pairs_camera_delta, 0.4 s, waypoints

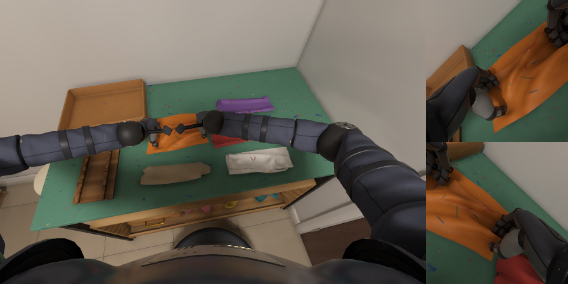R -42 -40 750, -4 52 86, -25 -83 49, 24, tips 15 28 124, 21 67 126, 4 67 125, -13 63 123, -29 67 110. L -221 -16 734, 3 50 86, 8 86 -50, 51, tips 15 -17 124, 21 -81 125, 3 -84 125, -13 -78 122, -28 -81 110. Base. Head 0 58. Camera 1410, 0 -53 -85

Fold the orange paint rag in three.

R: position x=-1 y=-2 z=+3 grip=+36 thumb thumb_x=-1 thumb_y=-22 thumb_z=+0 index index_x=+0 index_y=+13 index_z=+0 middle middle_x=+0 middle_y=+16 middle_z=+0 ring ring_x=+0 ring_y=+18 ring_z=-1 little little_x=+1 little_y=+15 little_z=-1 | L: position x=+0 y=-1 z=+4 rotation rx=-0.1 ry=+0.1 rz=+0.0 grip=+2 thumb thumb_x=+1 thumb_y=-6 thumb_z=-1 index index_x=+0 index_y=+5 index_z=+0 middle middle_x=+1 middle_y=-3 middle_z=+0 ring ring_x=+0 ring_y=-1 ring_z=+0 little little_x=+0 little_y=+0 little_z=+0 | base forward=+0 left=+0 turn_left=+0.0 | head pan=+0.1 tilt=+0.0
